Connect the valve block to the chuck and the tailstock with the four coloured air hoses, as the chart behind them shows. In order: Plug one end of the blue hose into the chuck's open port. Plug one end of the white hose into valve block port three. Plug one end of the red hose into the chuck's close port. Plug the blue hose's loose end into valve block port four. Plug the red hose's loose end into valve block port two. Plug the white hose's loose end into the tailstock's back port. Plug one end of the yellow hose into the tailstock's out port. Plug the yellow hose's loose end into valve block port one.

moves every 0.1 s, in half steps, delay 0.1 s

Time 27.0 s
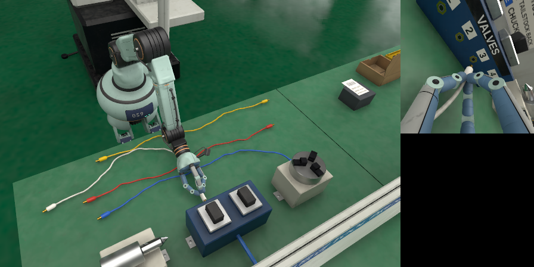C548 R509728384544533417431454445002t500491646i505503645m491507647e465624459

R510498486497492499500
R510498484497494499500
R509498489497496499500
R505498494
hold
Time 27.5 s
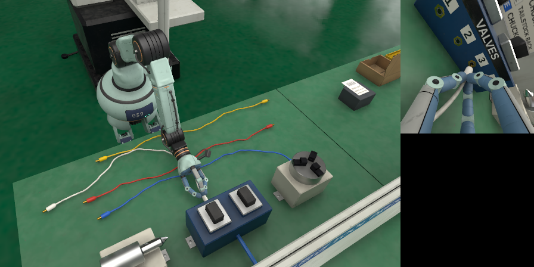C548 R511727381548531418432453443002t500491646i505503645m491507647e465625457

hold
R500500500
hold
R503500495
R507500489
R508502487499500498500
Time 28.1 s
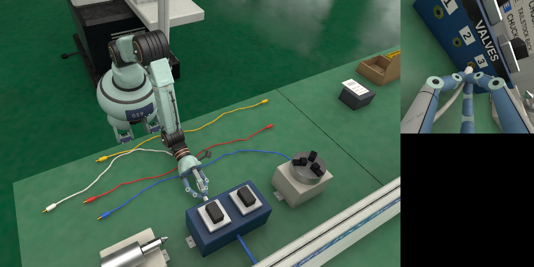C548 R511727380548531418433453443002t500491646i505503645m491507647e465625457

R507502487497500497500
R506500486493500498500
R510500484492500496500
R511500482
R512498477
